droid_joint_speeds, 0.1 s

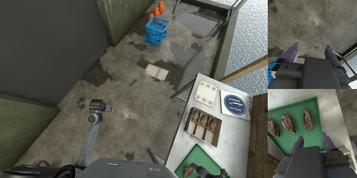R joints -13 100 -95 128 19 -27 -54, -34 -451 104, -2 -1 -100, 71 70 -2, 66. L joints -22 1 -1 123 4 -101 -2, 304 246 109, 0 0 -100, 0 -100 0, 94. Torso joints 614. Base. Camera 216 6 872, 37 4 -93, 10 -100 0

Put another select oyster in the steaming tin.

[-0.16, -0.40, -0.23, -0.16, 0.57, -0.08, -0.25, 0.30, 0.01, 0.00, 0.00, -0.01, 0.00, 0.00, 0.00, 0.00, 0.000, 0.000, 0.000, 0.00]
